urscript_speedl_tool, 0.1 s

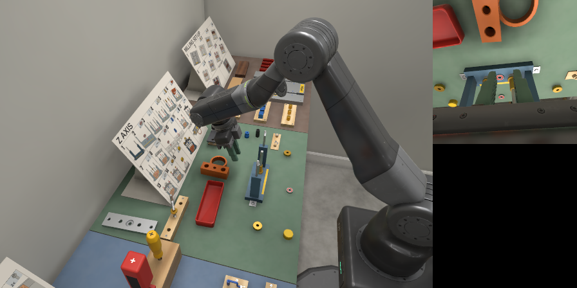R 52 710 726, 32 94 -10, 29 0 96, 25. Base. Camera 811, -1 67 74, 100 2 0

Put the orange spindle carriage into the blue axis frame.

speedl(in_tool([0.167, -0.047, -0.010, 0.01, 0.76, 0.07]), a=5)
rq_move(198)
set_base([0.000, 0.000, 0.00])
